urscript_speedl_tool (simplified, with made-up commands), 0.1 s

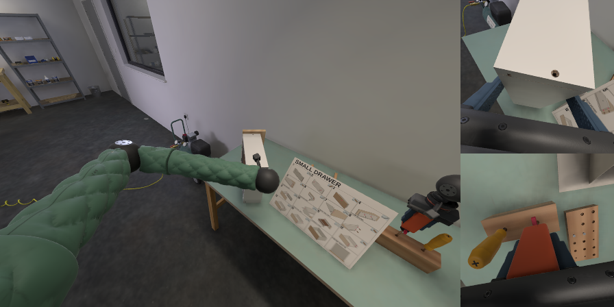R 729 623 334, 0 100 -1, -71 1 71, 42. L 120 556 532, -1 66 75, 100 0 1, 100. Base. Camera 801, 0 62 78, 100 1 0

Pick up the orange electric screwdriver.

right: speedl(in_tool([0.004, -0.005, -0.130, 0.00, 0.00, 0.00]), a=5)
right: rq_move(181)
left: speedl(in_tool([0.000, 0.000, 0.000, 0.00, 0.00, 0.00]), a=5)
left: rq_move(47)
set_base([0.000, 0.000, 0.00])
